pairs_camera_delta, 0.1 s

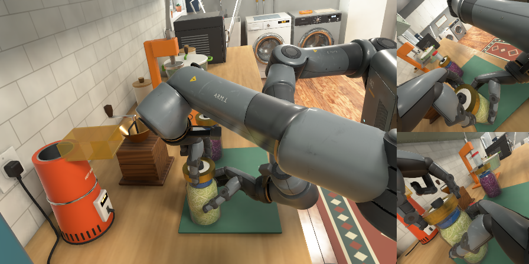R 16 154 676, -87 48 7, -18 -46 87, 74, tips 17 1 125, 28 92 127, 6 92 125, -17 91 121. L 4 82 636, 12 87 48, -25 50 -83, 67, tips 17 -4 124, 27 -87 125, 6 -88 124, -13 -42 57. Camera 542, -12 -87 -48

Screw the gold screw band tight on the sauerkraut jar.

R: position x=+0 y=-1 z=+0 rotation rx=-0.1 ry=-0.1 rz=+0.0 grip=-15 thumb thumb_x=+2 thumb_y=+26 thumb_z=+0 index index_x=+1 index_y=-9 index_z=+1 middle middle_x=-1 middle_y=-11 middle_z=-1 ring ring_x=+0 ring_y=-1 ring_z=+0 | L: position x=+0 y=+1 z=+0 rotation rx=+1.9 ry=+18.0 rz=+9.6 grip=-15 thumb thumb_x=+2 thumb_y=-33 thumb_z=-4 index index_x=-1 index_y=+17 index_z=-1 middle middle_x=+0 middle_y=+17 middle_z=-3 ring ring_x=+0 ring_y=+1 ring_z=+0
